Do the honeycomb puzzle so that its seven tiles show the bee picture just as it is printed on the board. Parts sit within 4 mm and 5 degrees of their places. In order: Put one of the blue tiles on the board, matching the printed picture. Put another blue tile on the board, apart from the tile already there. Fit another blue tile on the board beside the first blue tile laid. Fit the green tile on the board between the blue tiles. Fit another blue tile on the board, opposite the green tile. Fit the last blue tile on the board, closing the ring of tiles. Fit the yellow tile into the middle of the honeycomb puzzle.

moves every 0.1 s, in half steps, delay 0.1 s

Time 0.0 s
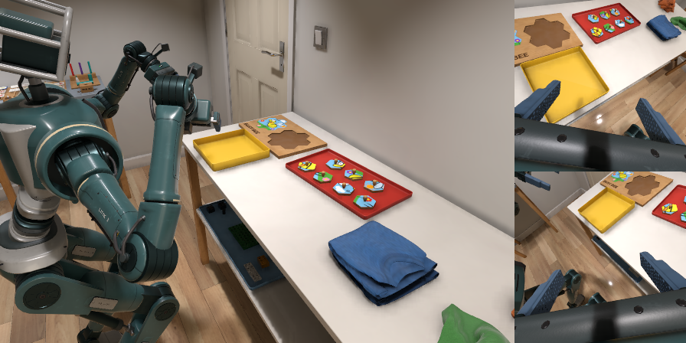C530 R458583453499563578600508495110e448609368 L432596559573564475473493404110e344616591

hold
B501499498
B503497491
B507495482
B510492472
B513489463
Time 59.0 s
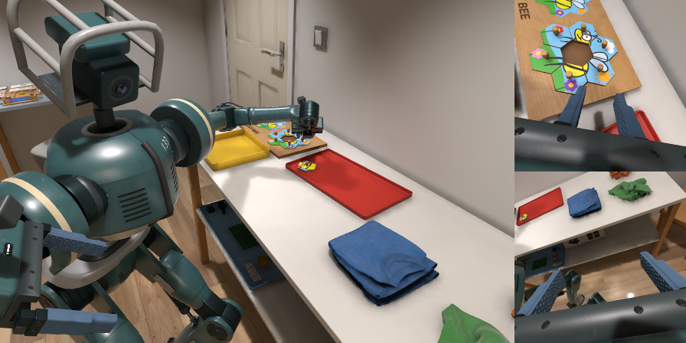C530 R450583328568563537541508409110e370609298 L543643561507570571600499490041e468614544

L499506379493548502500e490504500
L500516400495546504500
L500526427495540504500
L500526457496528502500
L500518483496516502500
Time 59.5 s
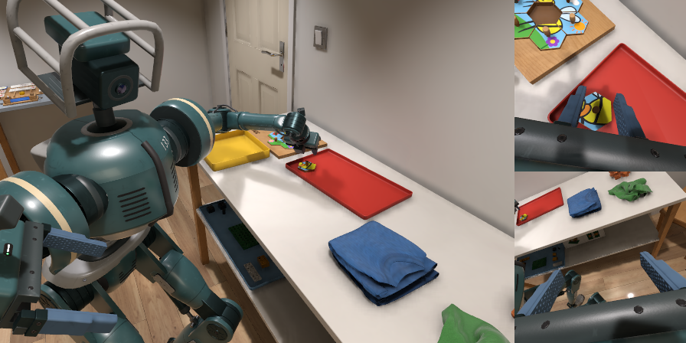C530 R450583328568563537541508409110e370609298 L543647535533574559587500451041e463617544

L501512496
hold
L498500499500500500500
hold
L500500500
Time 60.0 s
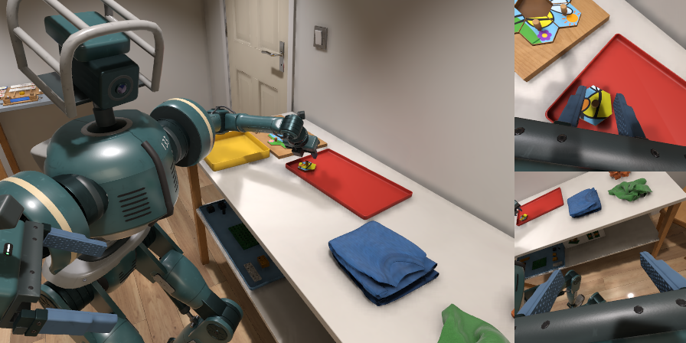C530 R450583328568563537541508409110e370609298 L543648535534574557586500448041e462617544

L500504500500500500489
L497518500
L496532502
L497534500
L500528500
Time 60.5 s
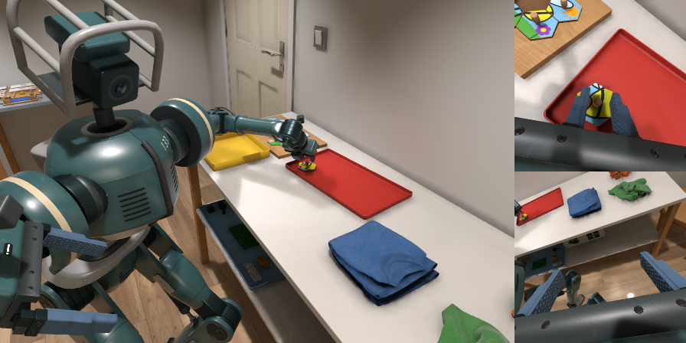C530 R450583328568563537541508409110e370609298 L542653535534574557586500448030e461618544

L500518500
hold
hold
hold
L500498500500500500470
hold
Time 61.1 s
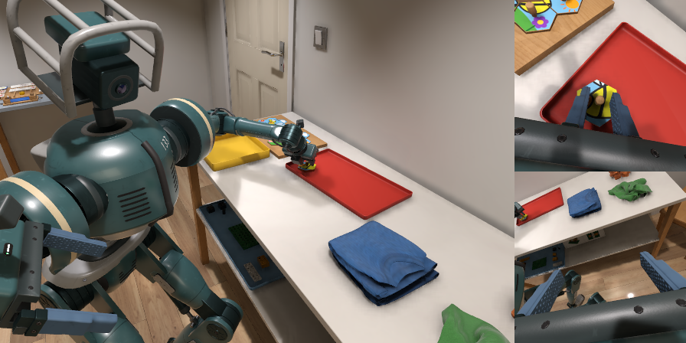C530 R450583328568563537541508409110e370609298 L542655535535574557586500448027e461618544

L500500500
hold
hold
hold
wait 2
L500476500500504500500
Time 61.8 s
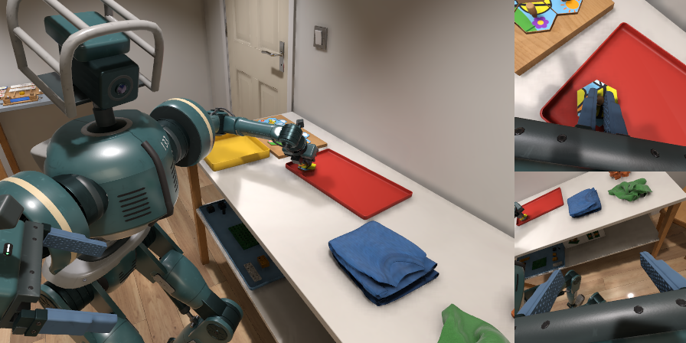C530 R450583328568563537541508409110e370609298 L542655535535574557586500448011e461618544

L500454503500510500500
L499444514500522500500e468506503
L497448530500536500500e440514503
L491466558500550500500e410540490
L486486582501556498500e397554477
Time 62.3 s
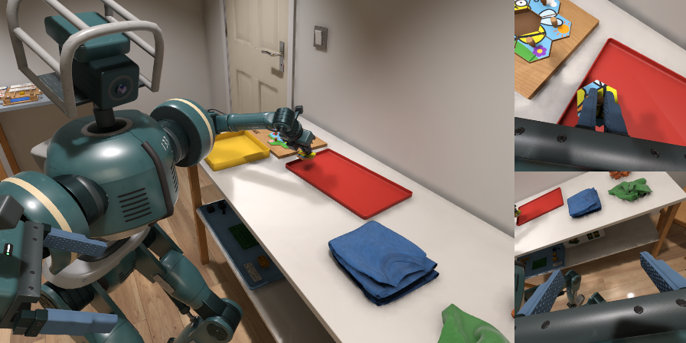C530 R450583328568563537541508409110e370609298 L541644541547575546569500428011e448623544

L483498602501560498500
L479500614501562498500
L477498620502562497500
L478496619502560497500
L480498610503558500500e527496508
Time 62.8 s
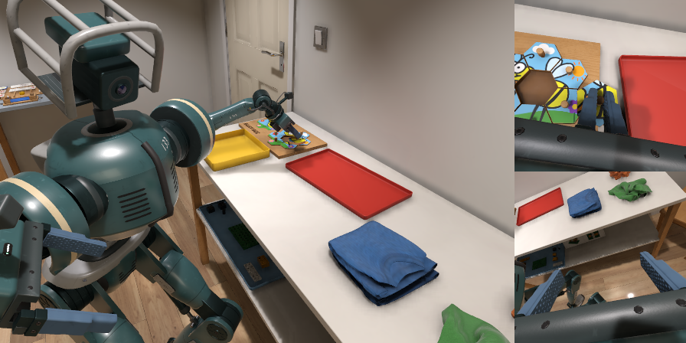C530 R450582328569563537541508409110e370609298 L535643572565575513521499402011e432626540

L481502601504556501500e565510506
L486514582503554500500e576500509
L490526560501552498500e571476516
L494528535503538500500
L496522515503522500500
